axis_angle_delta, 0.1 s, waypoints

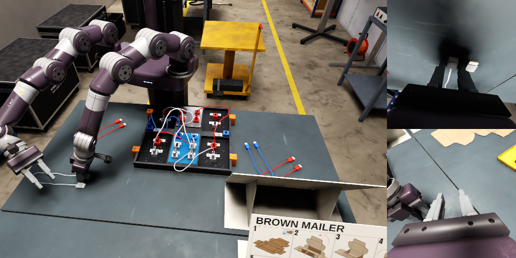R 671 -64 128, 19 74 -64, 97 -22 3, 36. L 550 -47 19, 9 -33 -94, 97 25 1, 33. Base. Camera 936 586 837, -68 -26 -69, -36 93 0

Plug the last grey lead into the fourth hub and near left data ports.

right position: 0.1 0.0 -0.1; rotation: -0.02 0.60 -0.80 0.4
left position: 0.0 0.0 -0.2
base: 0.0 0.0 0.0
